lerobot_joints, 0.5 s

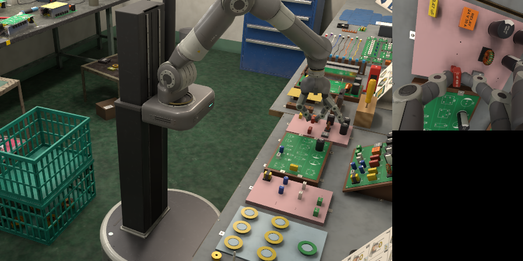R joints 8 30 42 106 -44 57 19, 558 227 82, 10 2 -99, 97 23 10, 9, tips 0 -18 175, 30 104 173, 0 14 178, -30 106 171. Torso joints 656. Base. Camera 777 -1396 881, -36 79 -49, 90 43 3
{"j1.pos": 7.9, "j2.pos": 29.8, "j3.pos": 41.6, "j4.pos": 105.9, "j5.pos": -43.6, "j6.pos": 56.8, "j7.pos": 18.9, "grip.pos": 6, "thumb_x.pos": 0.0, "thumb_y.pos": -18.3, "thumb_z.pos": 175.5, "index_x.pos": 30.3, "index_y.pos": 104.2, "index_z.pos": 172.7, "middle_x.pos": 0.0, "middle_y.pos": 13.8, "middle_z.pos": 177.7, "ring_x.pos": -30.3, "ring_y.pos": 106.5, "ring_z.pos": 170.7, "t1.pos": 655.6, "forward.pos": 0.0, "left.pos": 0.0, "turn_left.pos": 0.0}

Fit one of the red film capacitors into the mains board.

{"j1.pos": 28.9, "j2.pos": 28.2, "j3.pos": 50.9, "j4.pos": 109.8, "j5.pos": -40.4, "j6.pos": 57.6, "j7.pos": -27.7, "grip.pos": 0, "thumb_x.pos": 0.0, "thumb_y.pos": -10.1, "thumb_z.pos": 172.7, "index_x.pos": 30.3, "index_y.pos": 108.2, "index_z.pos": 170.7, "middle_x.pos": 0.0, "middle_y.pos": 0.8, "middle_z.pos": 172.7, "ring_x.pos": -30.3, "ring_y.pos": 99.5, "ring_z.pos": 174.7, "t1.pos": 655.6, "forward.pos": 0.0, "left.pos": 0.0, "turn_left.pos": 0.0}
